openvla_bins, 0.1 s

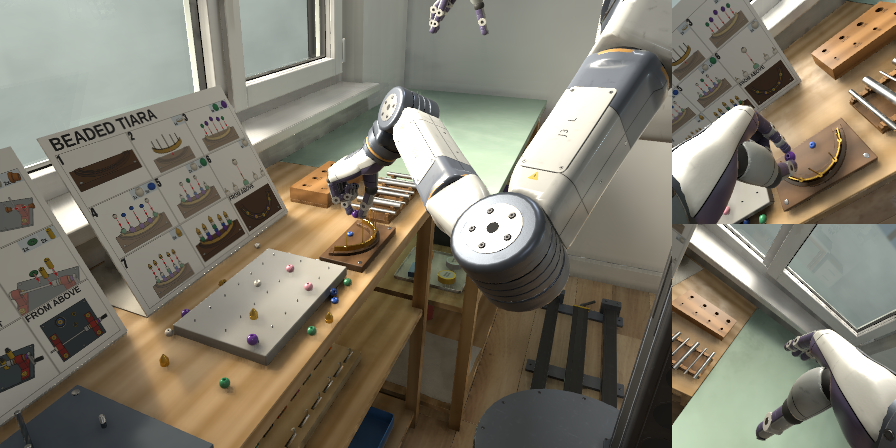R 281 -446 1183, 1 90 44, -89 -19 41, 96, tips 15 -12 123, 21 106 124, 4 106 125, -13 107 122, -28 104 102. L 36 -26 936, 6 85 52, 87 21 -44, 3, tips 15 -35 125, 16 -60 126, 6 -44 67, -10 -41 60, -22 -40 54. Base. Camera 475, -1 -90 -44

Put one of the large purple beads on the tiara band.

128 128 128 128 128 128 255 128 128 128 128 128 128 128 128 128 128 128 128 128 128 128 132 125 127 128 140 136 0 128 128 128 128 128 128 128 128 128 128 128 128 128 128 128 128 128 128
